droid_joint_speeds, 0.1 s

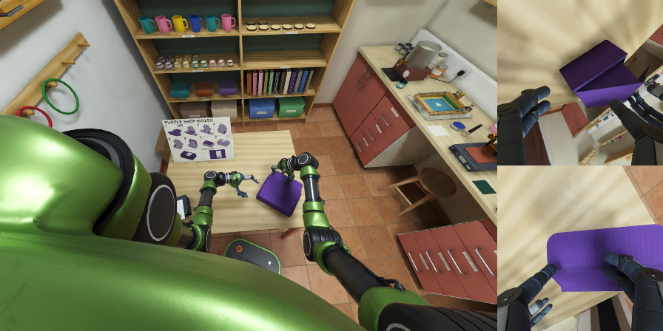R joints -17 18 71 43 -73 110, 556 18 957, -4 9 -100, -16 -98 -8, 70, tips 0 -44 145, 12 43 147, -12 43 146. L joints 24 -5 74 86 -77 99, 441 154 916, 12 -73 -67, 73 -39 56, 87, tips 0 53 146, 12 -52 147, -12 -52 146. Torso joints 822. Base. Camera 96 27 1812, 46 19 -87, 38 -93 0

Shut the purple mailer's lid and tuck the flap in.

[0.00, 0.00, -0.01, 0.00, 0.00, 0.00, 0.44, 0.000, 0.000, 0.000, 0.000, 0.000, 0.000, 0.000, 0.000, 0.000, -0.64, -0.15, 0.12, 0.25, 0.59, -0.01, 0.30, 0.000, 0.000, 0.000, 0.000, 0.000, 0.000, 0.000, 0.000, 0.000, 0.000, 0.000, 0.000, 0.00]
